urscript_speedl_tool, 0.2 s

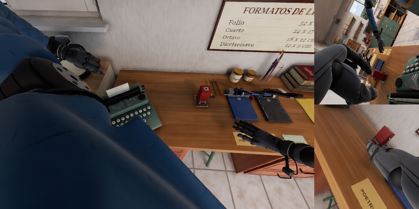R 444 620 229, -10 98 17, -50 -19 85, 28, tips 58 103 74, 33 142 97, 6 153 102, -22 144 97. L -273 392 491, 58 79 19, -76 45 48, 16, tips 17 -24 124, 26 -69 125, 6 -43 75, -13 -40 67. Camera 1476, 0 80 60, 100 0 0

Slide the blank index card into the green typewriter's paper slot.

speedl(in_tool([0.000, 0.000, 0.000, 0.00, 0.00, 0.00]), a=5) # right
rq_move(181) # right
set_thumb([0.000, 0.000, 0.000]) # right
set_index([0.000, 0.000, 0.000]) # right
set_middle([0.000, 0.000, 0.000]) # right
set_ring([0.000, 0.000, 0.000]) # right
speedl(in_tool([-0.003, -0.008, -0.038, 0.00, 0.00, 0.00]), a=5) # left
rq_move(212) # left
set_thumb([0.000, 0.000, 0.000]) # left
set_index([0.000, 0.000, 0.000]) # left
set_middle([0.000, 0.000, 0.000]) # left
set_ring([0.000, 0.000, 0.000]) # left
